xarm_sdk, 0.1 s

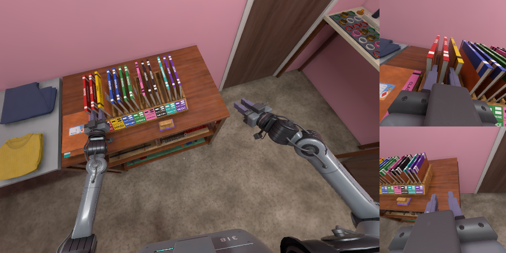R 496 -274 256, 84 33 -43, 37 -93 0, 28. L 603 419 154, 98 17 -14, 18 -98 0, 28. Base. Camera 215 -8 789, 36 -5 -93, -14 -99 0
right.set_servo_cartesian([496.4, -273.7, 256.4, 179.5, -64.4, 21.9])
right.set_gripper_position(250)
left.set_servo_cartesian([603.5, 418.6, 153.7, 178.6, -82.2, 11.5])
left.set_gripper_position(250)
base.move(0.0, 0.0, 0.0)

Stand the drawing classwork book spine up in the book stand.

right.set_servo_cartesian([496.3, -273.7, 256.5, 179.5, -64.4, 21.9])
left.set_servo_cartesian([594.7, 417.2, 155.4, 180.4, -82.3, 9.7])
base.move(0.0, 0.2, 0.0)
